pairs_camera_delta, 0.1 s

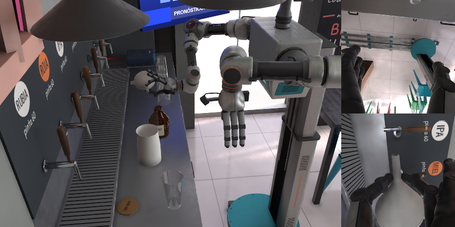R -117 -139 1701, -98 7 -20, 5 -84 -54, 12, tips 0 -17 144, 23 85 142, 0 12 146, -23 88 141. L 189 49 1047, 4 85 53, -8 -52 85, 126, tips 0 76 145, 23 -74 147, 0 -74 147, -23 -74 147. Base. Camera 1008, -4 -85 -53

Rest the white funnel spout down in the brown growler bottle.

R: position x=+12 y=+5 z=-17 rotation rx=+18.6 ry=-3.3 rz=+3.9 grip=-12 thumb thumb_x=+0 thumb_y=+15 thumb_z=-6 index index_x=+0 index_y=+0 index_z=+0 middle middle_x=+0 middle_y=-23 middle_z=-11 ring ring_x=+0 ring_y=+2 ring_z=-1 | L: position x=+0 y=+0 z=+0 | base forward=+0 left=+0 turn_left=+0.0
